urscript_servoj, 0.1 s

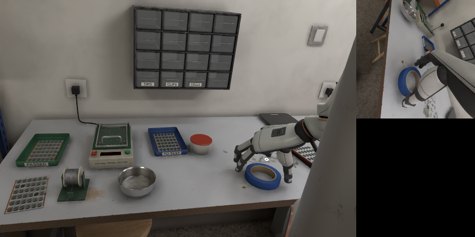R joints 38 -4 139 -108 -55 53, 447 -129 36, 26 -18 -95, 56 83 0, 132, tips 22 -9 177, 34 143 178, 9 145 178, -14 57 94, -31 55 85. Torso joints 355. Camera -172 303 515, 89 -20 -41, -19 -98 7
servoj([0.6661, -0.0706, 2.4187, -1.8855, -0.9638, 0.9204])
rq_move(9)
set_thumb([0.022, -0.009, 0.177])
set_index([0.034, 0.143, 0.178])
set_middle([0.009, 0.145, 0.178])
set_ring([-0.014, 0.057, 0.094])
set_little([-0.031, 0.055, 0.085])
set_torso([0.355])

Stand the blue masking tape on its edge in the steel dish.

servoj([0.6653, -0.0379, 2.4212, -1.8606, -0.9390, 0.8683])
rq_move(14)
set_thumb([0.021, -0.009, 0.177])
set_index([0.034, 0.142, 0.179])
set_middle([0.009, 0.142, 0.178])
set_ring([-0.015, 0.057, 0.094])
set_little([-0.030, 0.055, 0.085])
